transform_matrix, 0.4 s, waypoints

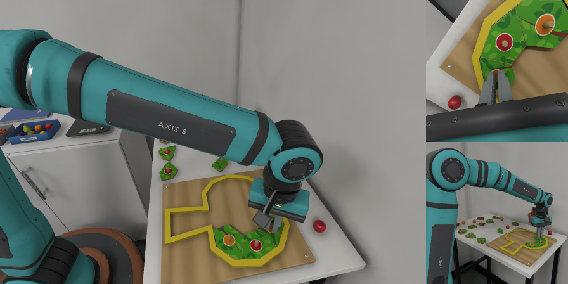R 562 -397 30, 0 0 -100, -49 87 0, 6. Base. Camera 299 -536 483, 48 64 -60, 78 -62 -4
matrix: -0.870 -0.493 -0.002 0.562 -0.493 0.870 0.000 -0.397 0.001 0.000 -1.000 0.030; gripper: 0.006
base: 0.000 0.000 0.000

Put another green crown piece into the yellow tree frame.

matrix: -0.870 -0.493 0.000 0.562 -0.493 0.870 0.000 -0.397 0.000 0.000 -1.000 0.029; gripper: 0.022
base: 0.000 0.000 -0.001
